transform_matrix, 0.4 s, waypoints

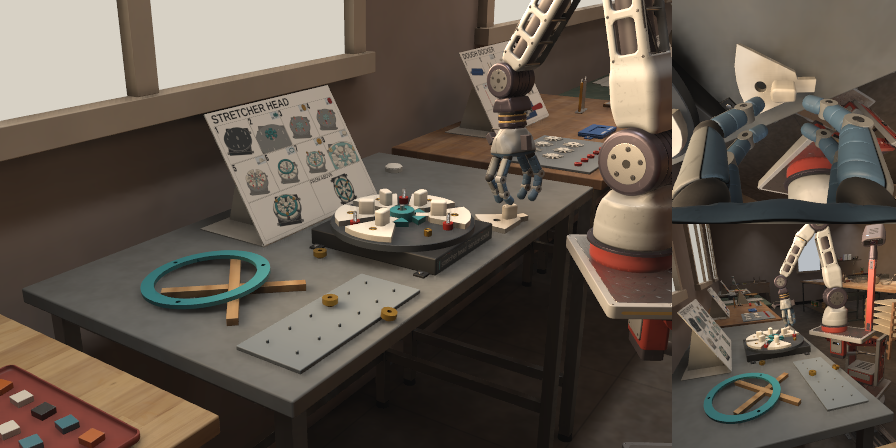R 496 -189 68, -8 15 -99, -87 -50 -1, 42, tips 18 -29 147, 18 29 147, -18 29 146, -18 -28 146. Base. Camera 771 1427 584, 7 -94 -34, -100 -7 -2
matrix: 0.490 -0.868 -0.076 0.496 -0.856 -0.496 0.145 -0.189 -0.164 -0.006 -0.986 0.068; gripper: 0.042; thumb: 0.018 -0.029 0.147; index: 0.018 0.029 0.147; middle: -0.018 0.029 0.146; ring: -0.018 -0.028 0.146
base: 0.000 0.000 0.000

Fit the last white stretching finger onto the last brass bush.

matrix: 0.491 -0.868 -0.076 0.496 -0.856 -0.497 0.145 -0.190 -0.163 -0.006 -0.987 0.042; thumb: 0.018 -0.028 0.147; index: 0.018 0.028 0.147; middle: -0.018 0.028 0.146
